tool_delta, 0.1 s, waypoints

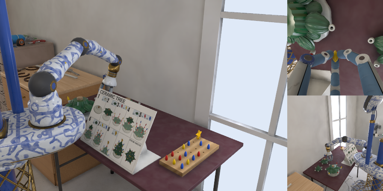R -240 655 1592, -29 95 -13, 96 29 2, 9, tips 0 -12 146, 11 7 146, -10 6 146. Base. Camera 1514, 0 37 93, 100 -1 0

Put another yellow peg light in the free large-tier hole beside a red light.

R519486503495503500491t500508496i492495496m509493495 B500500500
